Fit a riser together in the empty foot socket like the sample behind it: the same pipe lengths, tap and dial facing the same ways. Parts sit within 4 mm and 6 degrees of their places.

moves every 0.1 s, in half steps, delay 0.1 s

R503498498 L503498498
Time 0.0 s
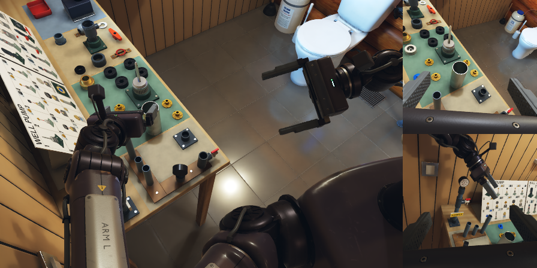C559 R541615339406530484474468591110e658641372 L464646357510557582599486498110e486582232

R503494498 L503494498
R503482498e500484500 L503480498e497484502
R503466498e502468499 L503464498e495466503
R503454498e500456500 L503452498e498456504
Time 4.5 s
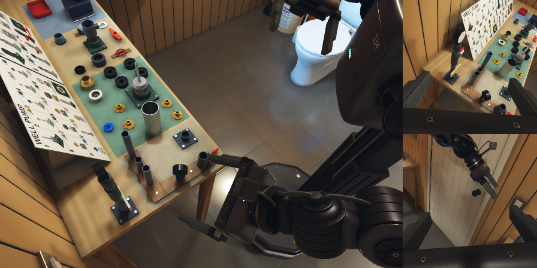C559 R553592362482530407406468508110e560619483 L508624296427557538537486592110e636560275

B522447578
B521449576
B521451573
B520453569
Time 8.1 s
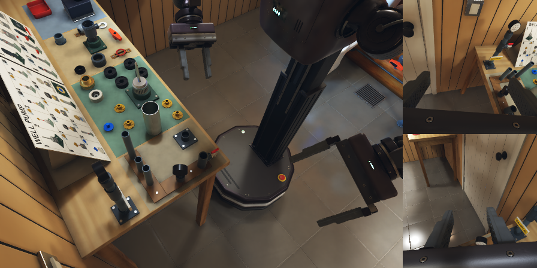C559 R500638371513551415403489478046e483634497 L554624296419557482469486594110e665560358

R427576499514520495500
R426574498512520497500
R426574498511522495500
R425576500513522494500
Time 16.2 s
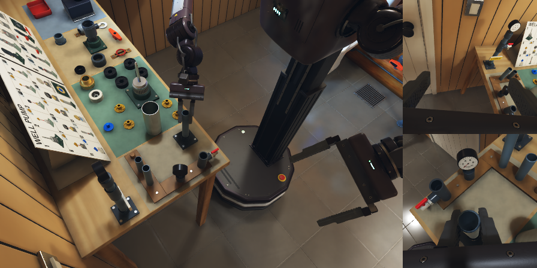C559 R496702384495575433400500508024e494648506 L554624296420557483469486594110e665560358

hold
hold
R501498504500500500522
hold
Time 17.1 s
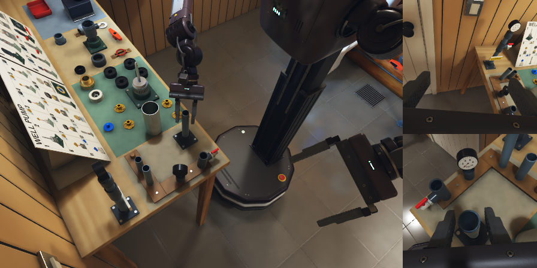C559 R496701384495575434400500508046e494648506 L554624296419557482469486594110e665560358

hold
hold
hold
R502496506
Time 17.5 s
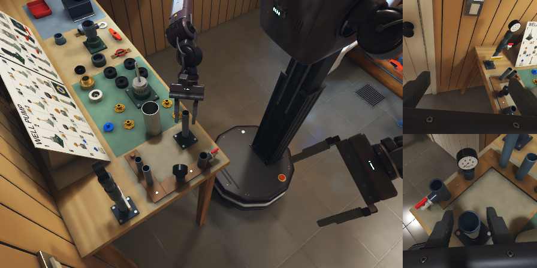C559 R496702383495575434400500508046e494648506 L554624296420557482469486594110e665560358

R502478520
R504460538
R514444549498504501500
R528438548496510501500
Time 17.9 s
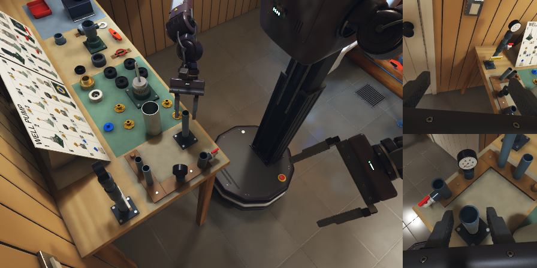C559 R497696389495574433400500508046e494643513 L554624296420557483469485594110e665560358

R554456526492518503500
R568478497489526505500
R559498479491526504500
R540512473492522503500
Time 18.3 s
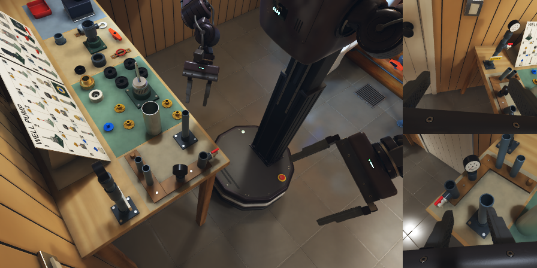C559 R509687392482570431403499524046e498646515 L554624297419557482469486594110e665560358

R530518472491520504500
R522524475492520506500
R515530475493520505500e491528441
R512532472492520503500e474518416
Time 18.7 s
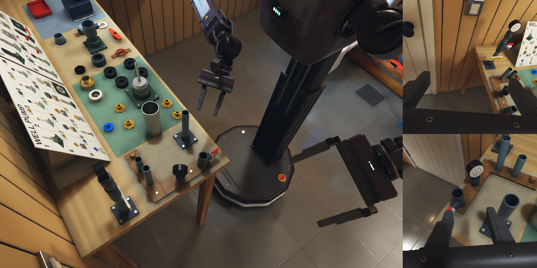C559 R515692385470566431408498539046e500655506 L554624296420557482469486594110e665560358

R508542463491524504500e471516387
R505552455490528507500e491526370
R505558451490528507500e524538372
R508560448489530505500
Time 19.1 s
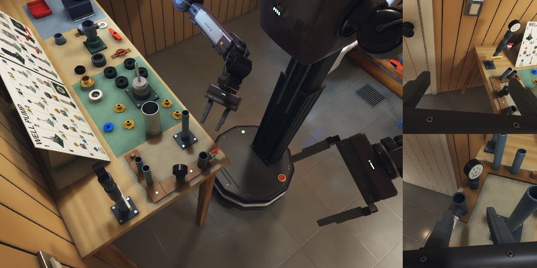C559 R517703376455560434416498555046e499660480 L554624296420557482469486594110e665560358

R508552456489528505500
R507540468491522504500
R503524483494514502500
hold
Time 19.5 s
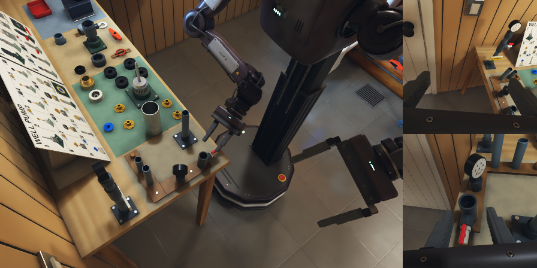C559 R518714366441554439428499569046e509667465 L554624296419557482469485594110e665560358

R498500501
hold
hold
R494506495
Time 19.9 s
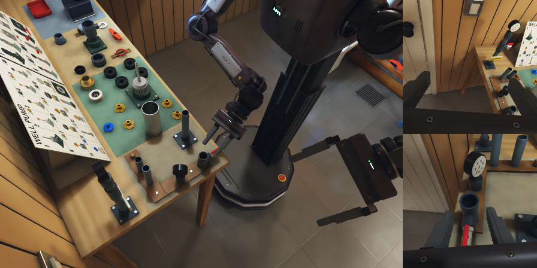C559 R518715366441553440429500570046e510667465 L554624296420557482469486594110e665560358

R483516482
R472524473
R465530471
R470526474
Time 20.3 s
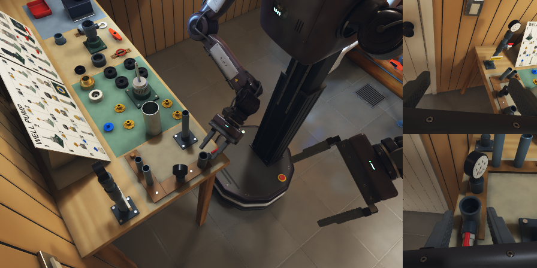C559 R513719361440553440429499570046e511668465 L554624296419557482469486594110e665560358

R480518482
R490508490
hold
hold
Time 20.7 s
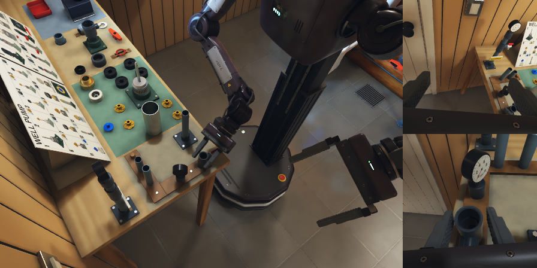C559 R509723357441553440429500570046e511668465 L554624296420557482469486594110e665560358

hold
R499498503500500500460
R499498503500500500460
R501498502500500500460
hold
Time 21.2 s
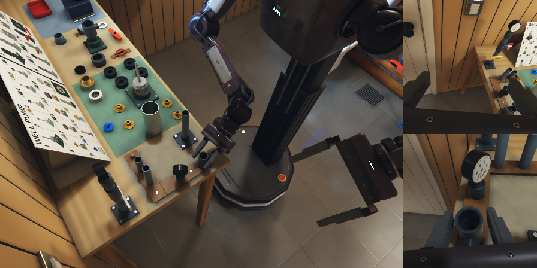C559 R509723357441554440429500570041e511668465 L554624296420557482469486594110e665560358

R502498503500500500460
hold
hold
R502492503
R502484503
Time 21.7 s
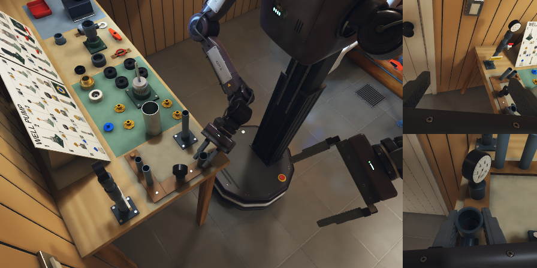C559 R509722357441554440429499570033e511668465 L554624296420557483469486594110e665560358

R503472505
R503462505
R505450507502494496500
R505436511507486493500
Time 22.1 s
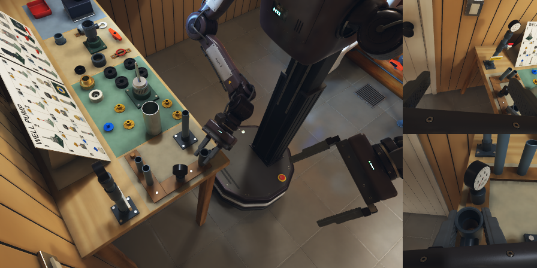C559 R510714357443555439427500568033e508666466 L554624296419557483469485594110e665560358

R502434513507476493500
R502442513503468498500
R503450515500464500500
R504452517499462498500
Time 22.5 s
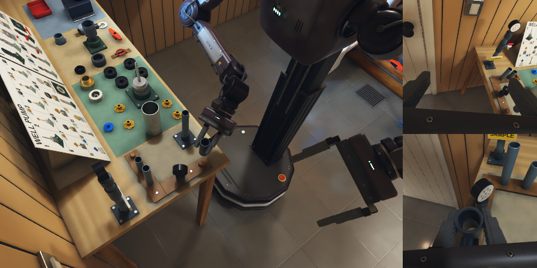C559 R510701360459559430414499551033e502663481 L554624296419557483469486594110e665560358

R506454515499462498500
R506456515500462500500
R504458517500462500500
R502458518500462500500
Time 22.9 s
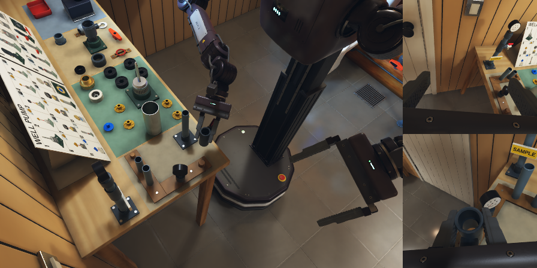C559 R511691363480558421403500524033e500660494 L554624296419557483469485594110e665560358

R502460520502464499500
R502460520502464499500
R500464522500462500500
R499466523500462500500
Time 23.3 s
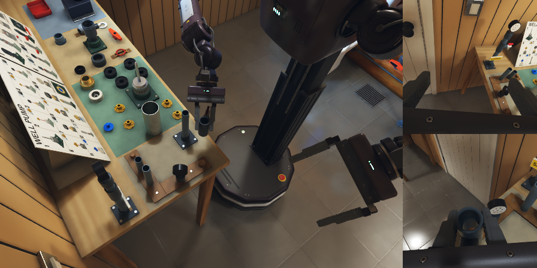C559 R511683367503559419400500496033e494652498 L554624296419557483469485594110e665560358

R495468525502464499500
R491470526502464499500
R488476528500462500500
R484480530500462500500
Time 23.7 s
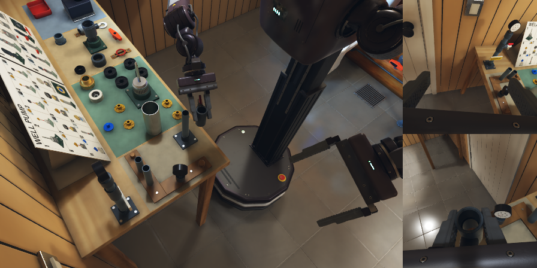C559 R509677372526559424405500468033e489644500 L554624296419557483469485594110e665560358

R480484531500464500500
R477490533500464500500
R473496535500464500500
R472500536500464500500
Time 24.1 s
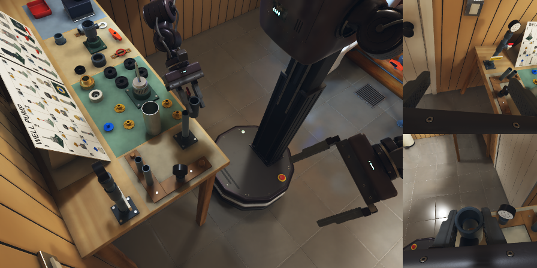C559 R504674379545559434418500443033e485638499 L554624296419557482469486594110e665560358

R477510533499468498500
R484524526499476498500
R491524516500486500500
hold
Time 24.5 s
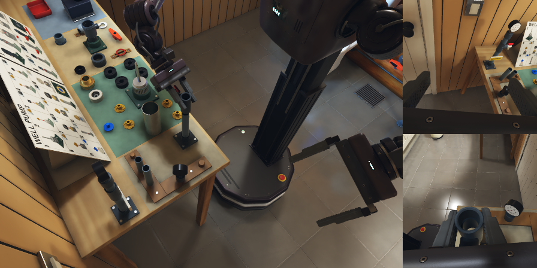C559 R500678384558558443430500429033e483636496 L554624296420557482469486594110e665560358

hold
hold
hold
R499504503
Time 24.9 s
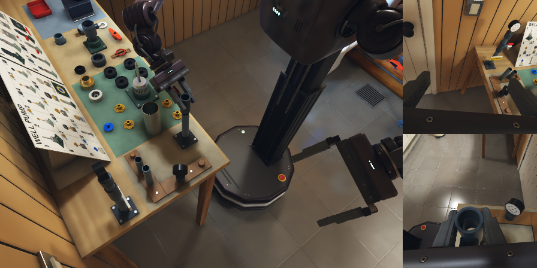C559 R500678384558559443430500429033e483636495 L554624296419557482469486594110e665560358

R501508502
R504510502502498499500
R504510502
R502510503503500501500
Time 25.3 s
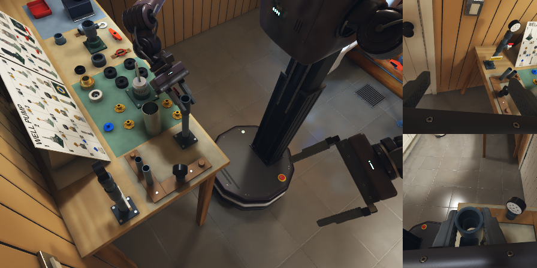C559 R500681384558559444430501428033e483636494 L554624296420557482469486594110e665560358

R502510503
R501510502
R499510503
R501510504
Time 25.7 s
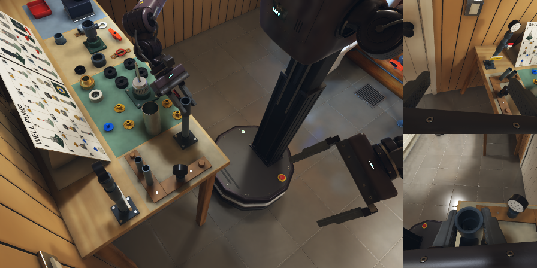C559 R500683384558560445430502429033e483637494 L554624296419557482469486594110e665560358

R502510503
R499510503
R499508503
R499508503499500498500
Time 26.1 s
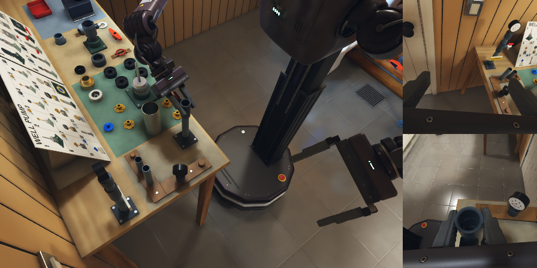C559 R500686384558560445430502428033e483638494 L554624296420557482469486594110e665560358

R501510502
R502510503
R501510504
R501510504
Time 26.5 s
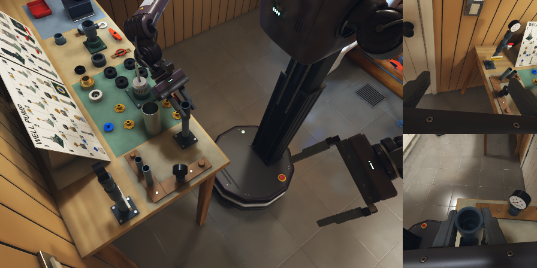C559 R500688384559559444430501428033e484638494 L554624296420557482469486594110e665560358

R502512503
R501498502500500500500
hold
hold
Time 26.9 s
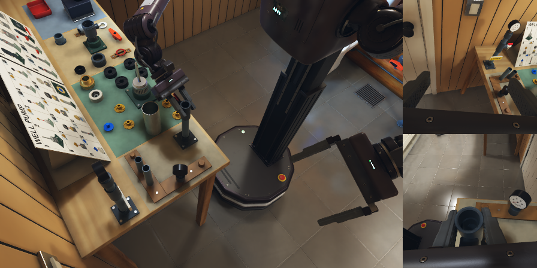C559 R500688384558559444430501428033e484638493 L554624296419557482469486594110e665560358

hold
hold
hold
R501498504500500500514
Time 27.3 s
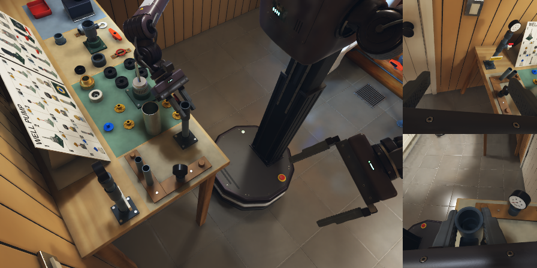C559 R500688384559559444430501428033e484638494 L554624296419557482469486594110e665560358

hold
hold
hold
R502500503
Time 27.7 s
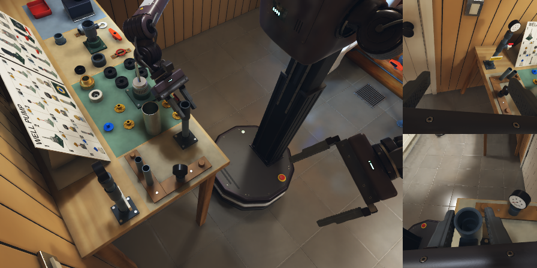C559 R500688384559559444430502428047e484638494 L554624296420557482469486594110e665560358

hold
hold
hold
hold
